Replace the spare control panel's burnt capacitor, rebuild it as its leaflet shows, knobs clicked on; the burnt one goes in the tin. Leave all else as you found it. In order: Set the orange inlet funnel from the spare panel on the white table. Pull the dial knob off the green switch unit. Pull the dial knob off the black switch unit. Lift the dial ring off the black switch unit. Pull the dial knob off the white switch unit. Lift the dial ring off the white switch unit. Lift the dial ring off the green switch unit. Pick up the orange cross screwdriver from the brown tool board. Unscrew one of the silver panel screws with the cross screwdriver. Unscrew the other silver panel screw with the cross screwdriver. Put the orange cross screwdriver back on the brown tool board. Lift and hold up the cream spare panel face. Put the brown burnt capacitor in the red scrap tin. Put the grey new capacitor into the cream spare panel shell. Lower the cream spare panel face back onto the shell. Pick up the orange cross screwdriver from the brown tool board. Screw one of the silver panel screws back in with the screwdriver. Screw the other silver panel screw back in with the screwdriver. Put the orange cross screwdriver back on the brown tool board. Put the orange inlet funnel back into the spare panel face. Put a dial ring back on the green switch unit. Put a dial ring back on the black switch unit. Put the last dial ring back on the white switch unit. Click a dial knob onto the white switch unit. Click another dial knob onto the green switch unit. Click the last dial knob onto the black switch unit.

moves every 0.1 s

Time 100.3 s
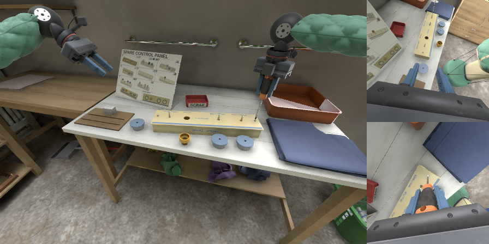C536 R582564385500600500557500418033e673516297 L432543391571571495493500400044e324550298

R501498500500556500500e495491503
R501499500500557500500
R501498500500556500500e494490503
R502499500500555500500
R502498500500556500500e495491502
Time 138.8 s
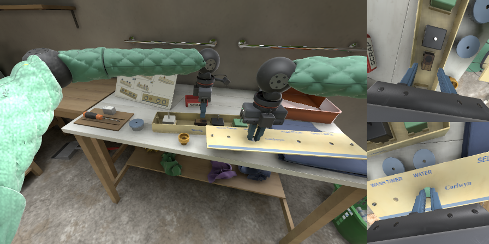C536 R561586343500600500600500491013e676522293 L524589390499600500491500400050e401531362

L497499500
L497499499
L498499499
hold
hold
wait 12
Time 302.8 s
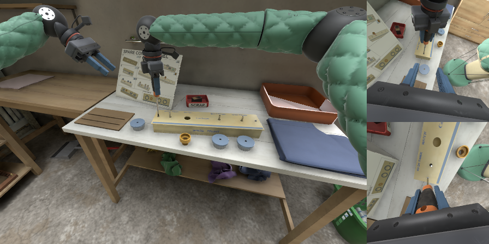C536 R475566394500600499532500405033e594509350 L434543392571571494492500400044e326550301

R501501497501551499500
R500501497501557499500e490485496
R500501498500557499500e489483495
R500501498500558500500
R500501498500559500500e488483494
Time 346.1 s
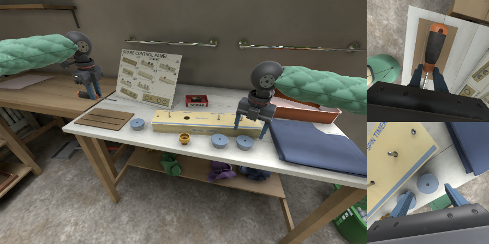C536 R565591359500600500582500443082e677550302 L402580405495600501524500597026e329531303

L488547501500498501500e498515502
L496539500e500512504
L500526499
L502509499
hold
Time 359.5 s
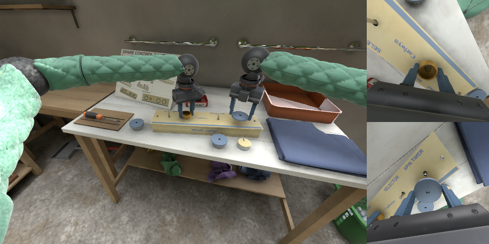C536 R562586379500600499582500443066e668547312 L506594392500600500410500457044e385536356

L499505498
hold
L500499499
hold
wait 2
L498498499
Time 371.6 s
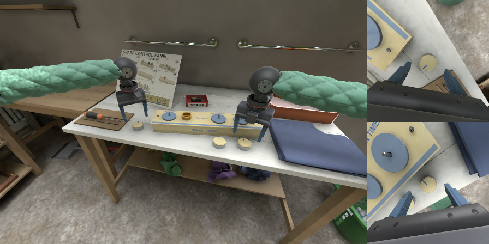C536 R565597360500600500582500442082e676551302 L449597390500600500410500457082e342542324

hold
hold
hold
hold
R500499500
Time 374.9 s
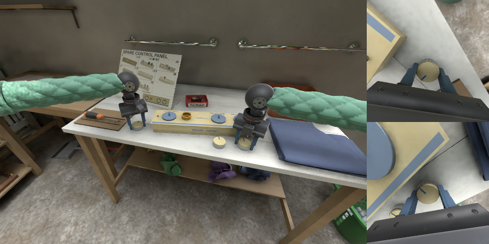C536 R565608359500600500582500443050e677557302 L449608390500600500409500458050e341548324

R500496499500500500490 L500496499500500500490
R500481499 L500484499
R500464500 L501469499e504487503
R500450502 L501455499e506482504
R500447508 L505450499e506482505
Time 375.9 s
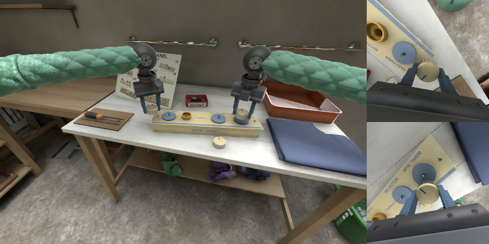C536 R564585380500600499581500441050e669547311 L471585388500600500409499459050e355535335

R500499504 L553498494e541497532
L546499494e538499528
L534500496e529499520
L518500498e518502512
L506499499
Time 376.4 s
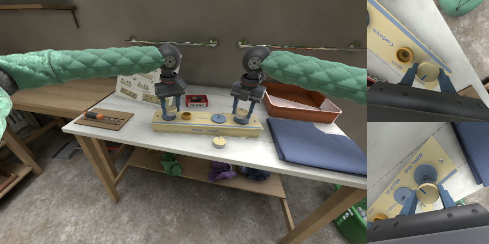C536 R564585380500600500581500441050e668547312 L490585387500600500409500459050e370533347

hold
hold
hold
hold
L498499500
hold
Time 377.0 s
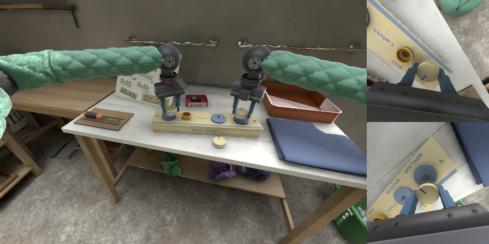C536 R564585380500600500581500441050e668547312 L489585387500600500409500459050e370533347

hold
hold
R505499507 L494499508
R510500515 L490500517
R509503514 L491503515
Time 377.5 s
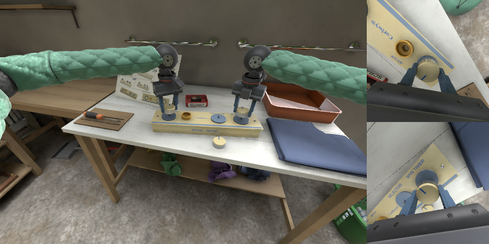C536 R566585385500600500581500441050e668547312 L487586392500600500409500459050e369534346

R505506508 L495506508
R502508502 L498508503
R500508499 L499508500
R499504499
L499501499
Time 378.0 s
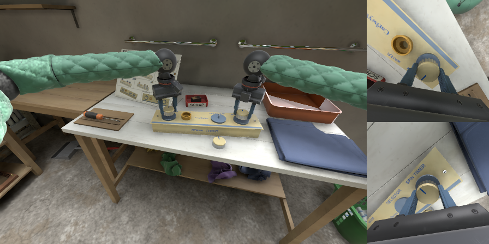C536 R567589386500600500581500441050e668549312 L486589393500600500409500459050e369536346

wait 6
R499498499
hold
hold
R499504499e496500504 L499503499
R499508499 L499508499e503506503
R499509499 L499510499e503505503
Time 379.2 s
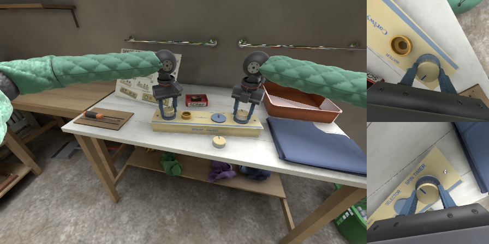C536 R567591386500600500581500441050e668548312 L486591393500600500409500459050e369537346

R499508499 L500508499
R499508499 L500508499
R499510499 L499510499
R499510499499500500500
hold
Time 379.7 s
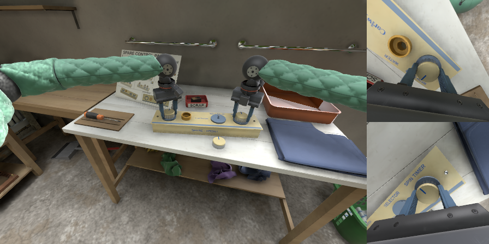C536 R567593387500600501580501441050e669550313 L486593394500600501409500459050e369538348

R499504499 L499505499
R499500499 L499500499
R499496499 L499496499
R499493499 L499493499
hold
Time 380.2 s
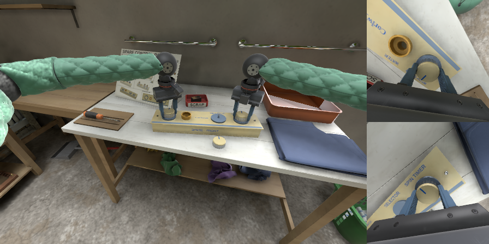C536 R567592386500600500580500441050e668549312 L486592393500600499409500459050e369537346

R499494498 L499494498
hold
hold
hold
R499498499500500499522 L499498499500501500522
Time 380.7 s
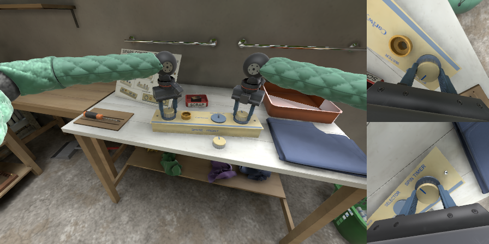C536 R567592386500600500580500441050e669549311 L486592393500600500409500459050e369537346

hold
R499492499 L499492499
R497487497 L499483499
R486484487 L498468499e503488500
R472484475500499500500 L494455497e501481497
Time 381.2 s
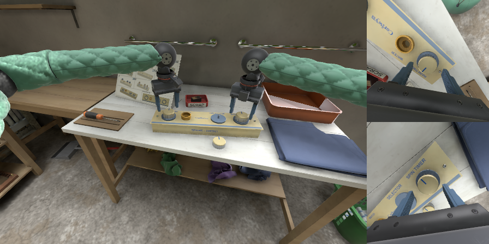C536 R563587382500600500581500441072e668547313 L486582393500600500409500460072e369534346

R461488465 L479453491e488483488
R455495459500499500500 L463457486e475488479
R453506459 L452463483e466493472
R458517463499499500500 L449470483
R473527476 L456477484
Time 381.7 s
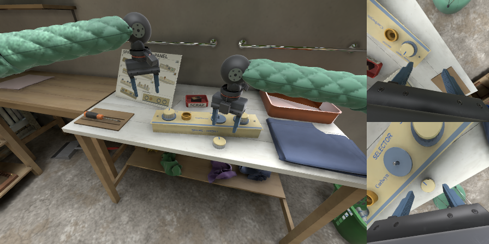C536 R541590363501600500582499442072e660546322 L465562386500600500409501460072e354527333

R489530490 L467482488
R498520496500499501500 L483489493
R501507498 L495496497
hold
hold
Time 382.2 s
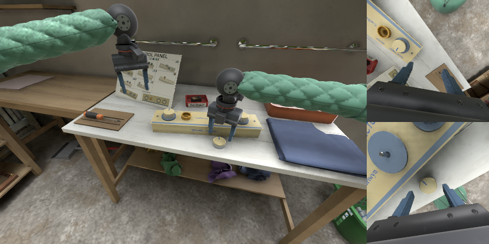C536 R540597362500600500582500443072e659551323 L458559383500600500409500460072e348527326

hold
hold
R502499499 L502498499
hold
hold
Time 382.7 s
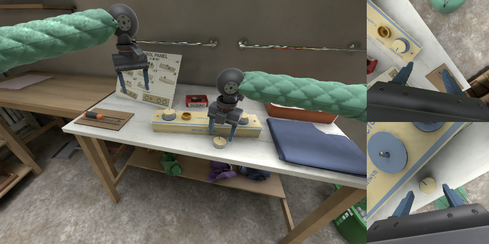C536 R540597362500600500582500443072e659551323 L458559383500600500409500460072e348527327

hold
R501512499
R501526499500501500500e499514501
R501527499e500514501
R501519500
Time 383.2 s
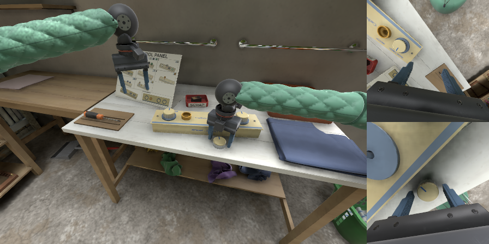C536 R540607362500600500582500442072e660555323 L458559383500600500409500460072e348527327

R501509499
L501499498
hold
hold
R500499499500500500460
R500499499500500500460
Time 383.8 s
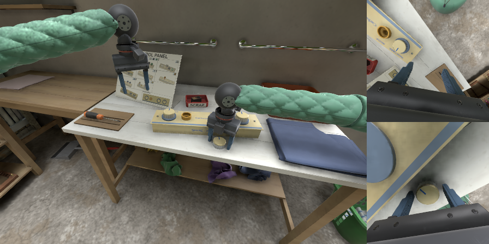C536 R540609362500600500582500442070e660556322 L458559383500600500409500460072e348527327

R500499499500500500460
R500498499500500500460
R500498499500500500490
R501499499500500500490
R501496499500500500490
R501482499
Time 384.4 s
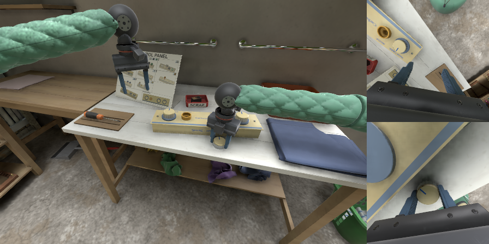C536 R540608361500600499582499442050e660556323 L458559383500600500409500460072e348527327

R500465500
R500450502e496477503
R500447509e495474504
R499460528500501500500
R498481545500502500500
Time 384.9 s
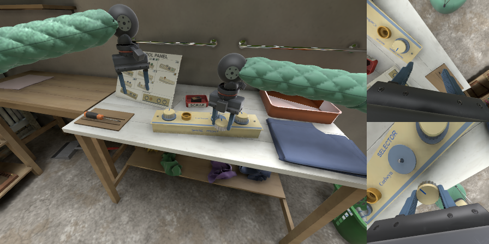C536 R540586368500600500581500442050e657545325 L458559383500600500409500460072e348527327

R498495546500502500500
R499500537
R500500519501501500500
R501499505
hold
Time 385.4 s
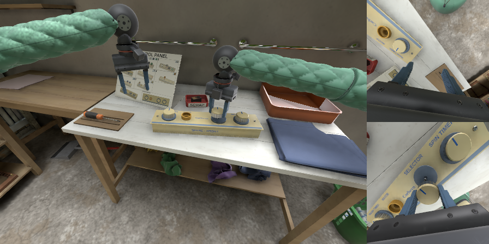C536 R539585383500600499580499440050e652546329 L458559383500600500409500460072e348527326

hold
hold
hold
R506500507
R511501514e502502499
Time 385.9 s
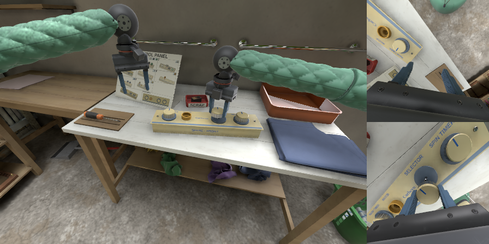C536 R540586384500600499580499440050e652546329 L458559383500600500409500460072e348527327

R510503512501500501500
R506505506
R503508502
R501508500
hold
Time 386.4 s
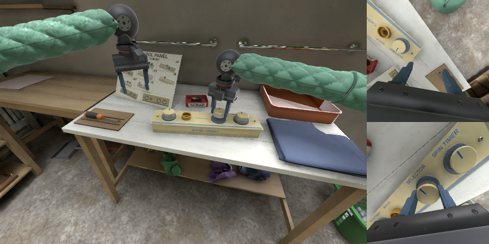C536 R543589388500600500580501440050e653547328 L458559383500600500409500460072e348527327

R500501499
hold
hold
R501503499
R501508499
R501510499
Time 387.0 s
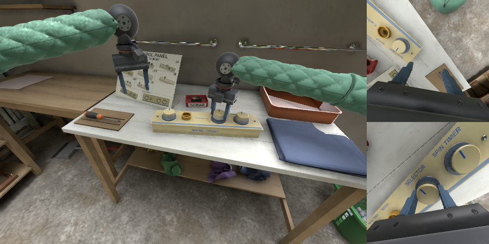C536 R543592388499600500580501440050e653549328 L458559383500600500409500460072e348527327

R500508499
R500508499
R501511499
hold
hold
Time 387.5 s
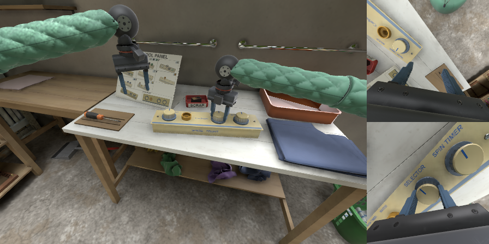C536 R543593389500600500580500440050e653550329 L458559384500600500409500460072e348527327

R500505499
R500500499
R501497499
R501494499
R500493498
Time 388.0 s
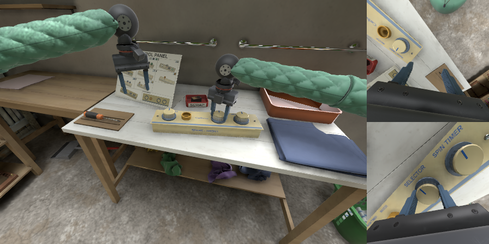C536 R543593388499600500580500440050e653549328 L458559383500600500409500460072e348527326

hold
R500496499
hold
R500496499500500500522
R501497499
hold
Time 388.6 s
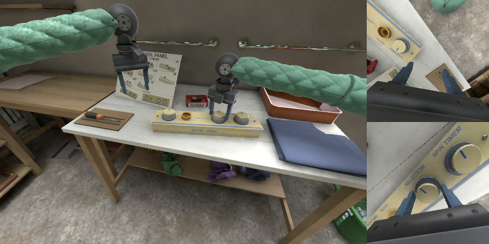C536 R543592388500600500580500440072e653549328 L458559383500600500409500460072e348527326

R500493499
R500486499e497493502
R502469498
R507454496
R520451488
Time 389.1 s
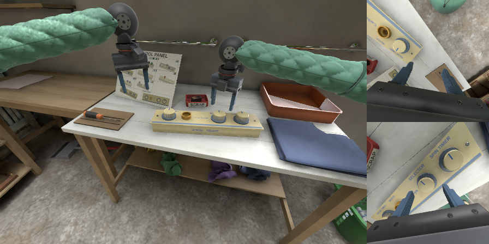C536 R545577387500600500580500440072e653542327 L458559383500600500409500460072e348527326

R534458480e523486477
R544463474e530490469
R546469473e531493466
R542477476
R531482482
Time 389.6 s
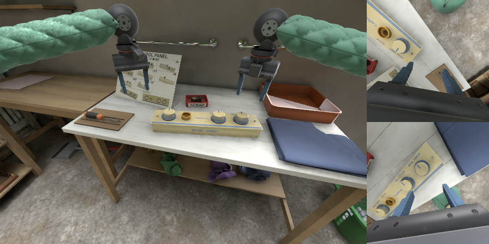C536 R566561375500600501580501440072e668537311 L458559383500600500409500460072e348527327

R517490490
hold
hold
R499499499
hold
hold
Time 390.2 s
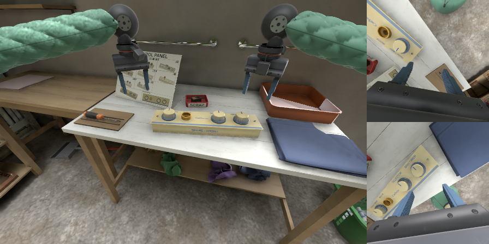C536 R569559373500600500580500440072e671536307 L458559383500600500409500460072e348527327

hold
R499498498
hold
hold
hold
hold
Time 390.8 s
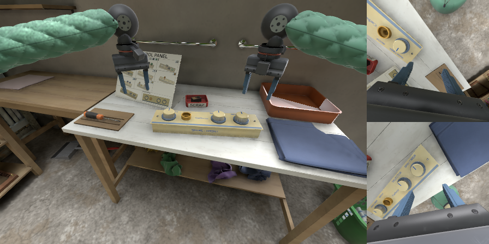C536 R569559373500600500580500440072e671536307 L458559383500600500409500460072e348527327

hold
hold
hold
hold
hold
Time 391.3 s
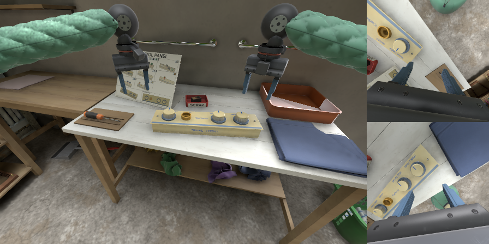C536 R569559373500600500580500440072e671536307 L458559383500600500409500460072e348527327

done
